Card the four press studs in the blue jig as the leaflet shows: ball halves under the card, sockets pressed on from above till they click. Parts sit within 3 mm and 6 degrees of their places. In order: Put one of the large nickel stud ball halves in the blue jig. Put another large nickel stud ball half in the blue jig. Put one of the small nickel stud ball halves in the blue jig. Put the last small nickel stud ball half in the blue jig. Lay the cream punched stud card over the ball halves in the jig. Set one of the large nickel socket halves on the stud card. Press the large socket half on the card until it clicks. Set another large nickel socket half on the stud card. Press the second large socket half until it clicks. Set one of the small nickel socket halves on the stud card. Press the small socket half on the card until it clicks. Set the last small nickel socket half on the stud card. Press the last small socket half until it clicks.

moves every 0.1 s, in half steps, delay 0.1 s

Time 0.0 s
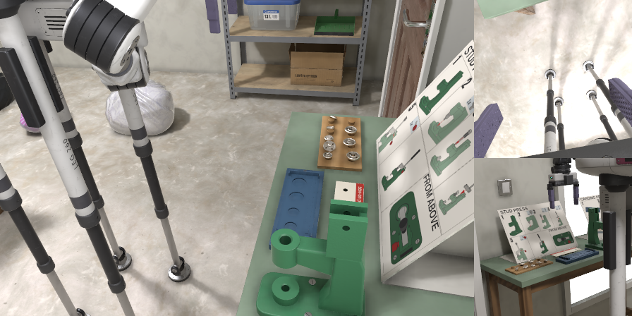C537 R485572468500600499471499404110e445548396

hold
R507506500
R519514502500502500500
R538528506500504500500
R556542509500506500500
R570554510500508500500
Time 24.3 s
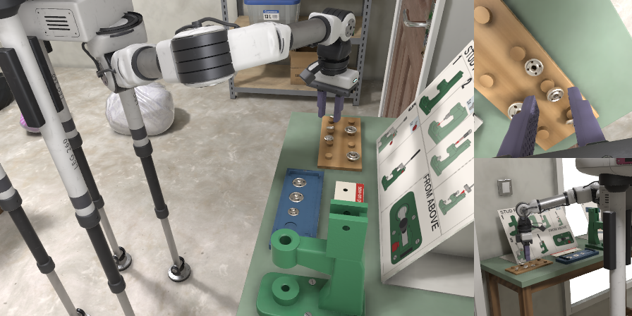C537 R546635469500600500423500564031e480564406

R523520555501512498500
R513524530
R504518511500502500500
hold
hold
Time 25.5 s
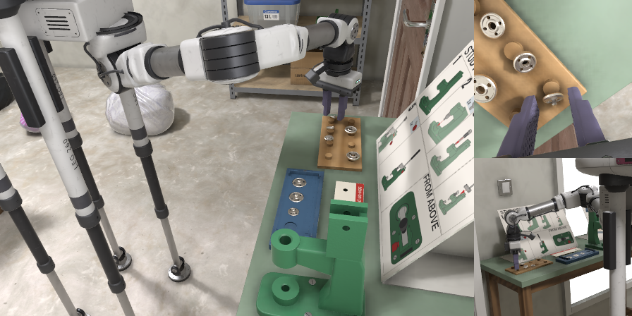C537 R551643479500600500426500567031e490568415

hold
hold
R500500500500500500487
hold
hold
hold
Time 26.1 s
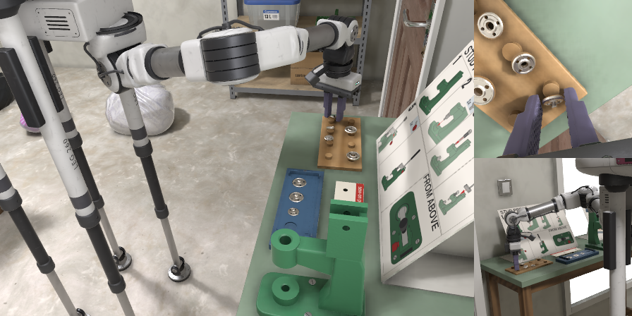C537 R551643479500600500426500567021e490568415

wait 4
R498484499
R496468492
R489454469500494500500
R476456442500490500500
R467470415500488500500
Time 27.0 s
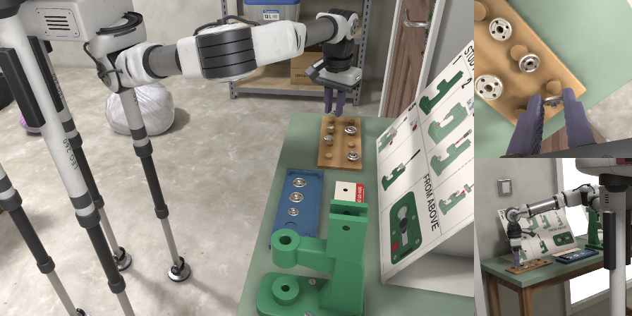C537 R550638477500600500425500566021e488566413

R459486401500486500500
R457496395500484500500
R455500393500484500500
R456502392500484500500
R456500392499484502500
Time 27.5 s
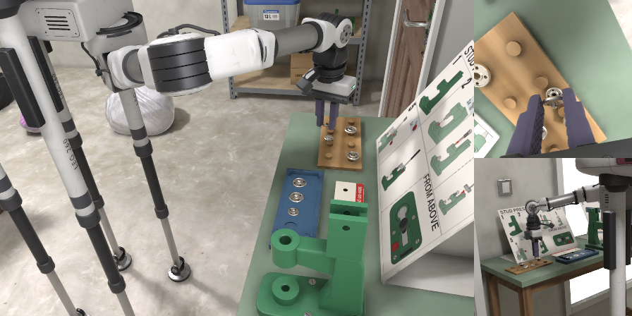C537 R540634453501600500417500556021e469564398

R456500392499484502500
R456500392499484502500
R456502392500484500500
R458500393500486500500
R456500392500486500500
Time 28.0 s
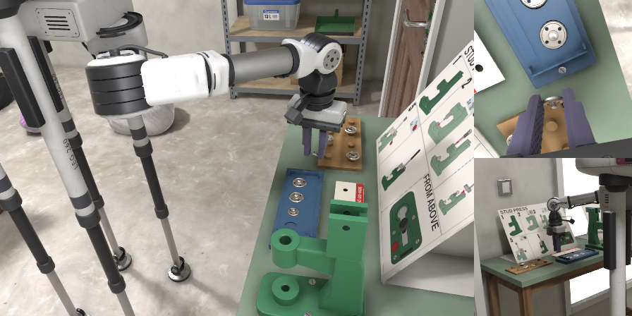C537 R529634425500600500410500543021e447566388

R456500392499484502500
R456502392499484502500
R457502395500484500500
R461508403498486499500
R466514416498488499500
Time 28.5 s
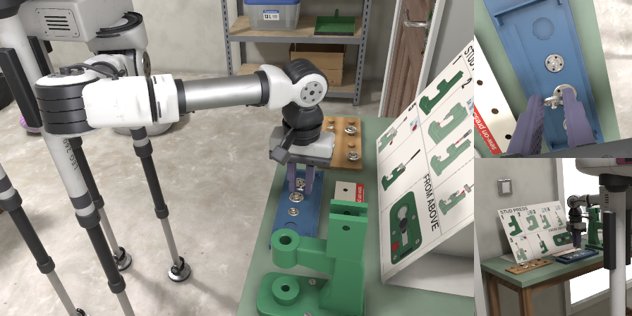C537 R518634398500600501405500531021e429570384

R477524445499492502500
R489526469499494502500
R497518490
hold
hold
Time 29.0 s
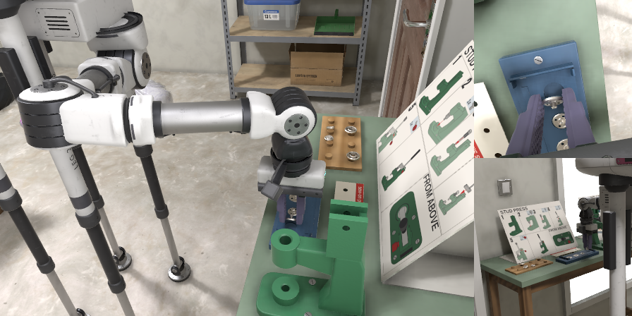C537 R512639385500600500403500524021e423574383

hold
hold
R500508503
R500516503
R500518503
R500514503
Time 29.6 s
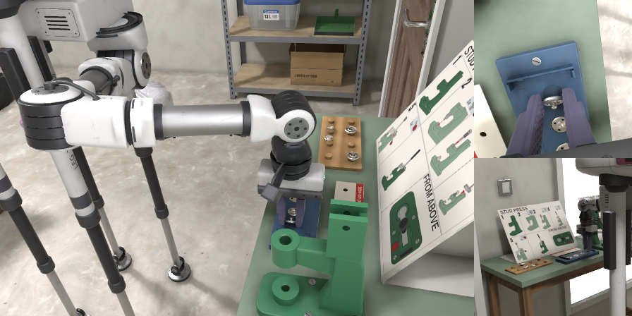C537 R512641385500600500403500524021e423574383

R500510503
R502508501
R502510501
R502510501
hold
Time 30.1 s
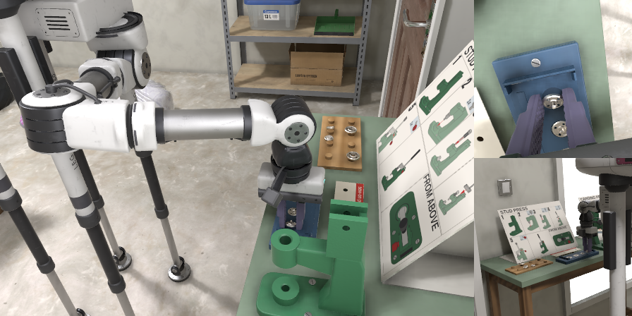C537 R513643386500600500403500524021e423575383

hold
R500504503
hold
R500504503501500498507
hold
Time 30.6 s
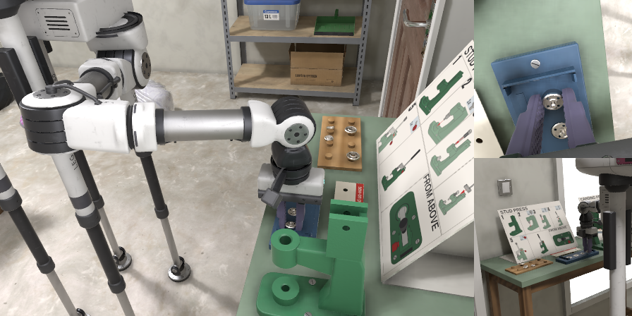C537 R512643385500600500403500524021e423576383

hold
hold
hold
hold
hold
